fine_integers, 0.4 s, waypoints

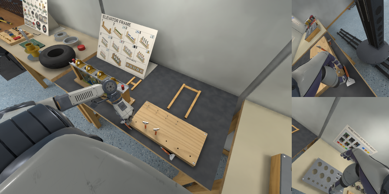R 392 -470 556, 0 0 -100, 100 0 0, 96, tips 15 -12 123, 21 106 124, 4 106 125, -13 107 122, -28 104 102. L 327 325 51, -1 0 -100, 15 99 0, 12, tips 15 -28 124, 15 -66 125, 6 -44 75, -10 -40 66, -21 -39 60. Base. Camera 112 42 700, 51 34 -79, 56 -83 0
39168,-46958,55648,-22225,-22200,6,9600,1496,-1204,12306,2111,10565,12424,395,10633,12532,-1254,10668,12163,-2813,10436,10223,32652,32458,5116,-2356,-31272,62,1201,1471,-2767,12444,1524,-6584,12502,631,-4353,7469,-995,-4027,6606,-2098,-3931,5964,0,0,0

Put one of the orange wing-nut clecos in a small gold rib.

39164,-46968,55642,-22223,-22200,5,9600,1492,-1201,12307,2112,10562,12425,393,10631,12533,-1256,10666,12164,-2814,10434,10224,32655,32448,5103,-2358,-31273,62,6480,1510,1005,12361,1490,-10381,12426,623,-4336,7477,-1023,-4030,6643,-2070,-3933,5975,-2,2,-1
